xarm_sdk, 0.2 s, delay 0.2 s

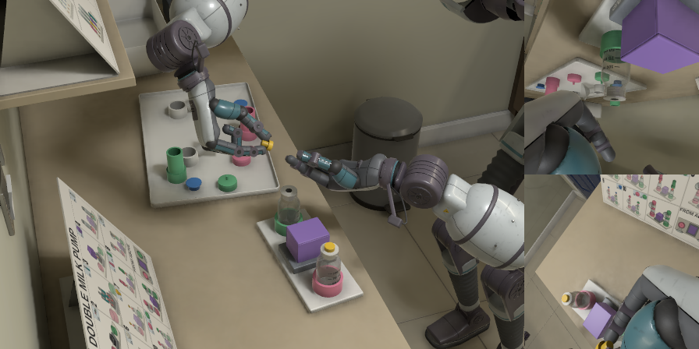R 756 -49 254, -77 44 -46, 62 37 -69, 0, tips 21 42 153, 24 70 155, 9 56 78. L 686 -6 213, 77 -44 47, 1 74 68, 16, tips 21 -32 153, 23 -84 155, 9 -54 92. Base. Camera 1371 1058 1213, -38 -67 -64, -87 50 -1
right.set_servo_cartesian([755.8, -48.9, 253.9, -123.6, -33.8, 80.8])
right.set_gripper_position(1)
right.move_thumb(21.4, 42.5, 152.8)
right.move_index(24.4, 70.1, 154.8)
right.move_middle(8.9, 55.9, 78.2)
left.set_servo_cartesian([686.0, -5.5, 213.0, 55.2, 34.6, 38.6])
left.set_gripper_position(115)
left.move_thumb(20.9, -32.4, 153.1)
left.move_index(22.6, -83.8, 155.0)
left.move_middle(8.7, -53.9, 92.4)
base.move(0.0, 0.0, 0.0)

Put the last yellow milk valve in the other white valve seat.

right.set_servo_cartesian([755.7, -49.1, 253.8, -123.6, -33.8, 80.8])
right.set_gripper_position(0)
right.move_thumb(22.8, 51.1, 150.4)
right.move_index(25.9, 61.1, 151.8)
right.move_middle(8.9, 55.9, 78.0)
left.set_servo_cartesian([710.6, -22.8, 232.3, 56.0, 35.6, 40.0])
left.set_gripper_position(129)
left.move_thumb(21.0, -31.1, 153.1)
left.move_index(22.0, -84.9, 154.9)
left.move_middle(8.6, -54.4, 92.6)
base.move(-0.1, 0.1, 0.0)
